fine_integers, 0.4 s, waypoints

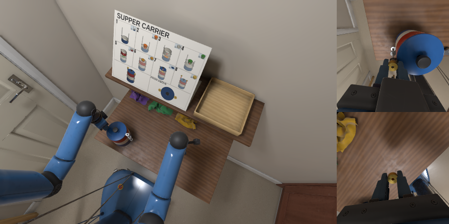R 463 -162 172, 4 -2 -100, -67 -74 -1, 23. L 388 248 178, 0 0 -100, -26 -97 0, 22. Base. Camera 293 -184 1037, 36 17 -92, 47 -88 2
46322,-16154,17156,29271,-11324,637,2279,38826,24805,17757,-31116,4084,65,2237,0,0,0

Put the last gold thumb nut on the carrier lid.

45785,-10651,18998,30530,-7768,977,1652,38809,24803,17754,-31105,4157,55,1567,2,15,1
